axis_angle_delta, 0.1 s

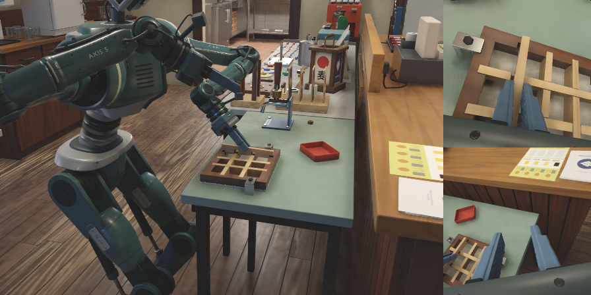R 417 -234 329, 74 42 -52, 50 -87 1, 36. L 379 95 54, 68 -7 -73, 0 -99 10, 11. Base. Camera 654 -1129 552, -26 89 -37, 96 28 0

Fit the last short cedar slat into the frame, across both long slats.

right position: 0.0 0.0 0.0
left position: 0.3 0.0 -0.3; rotation: -0.80 -0.60 0.00 2.2; gripper: 0.0
base: 0.0 0.0 0.0
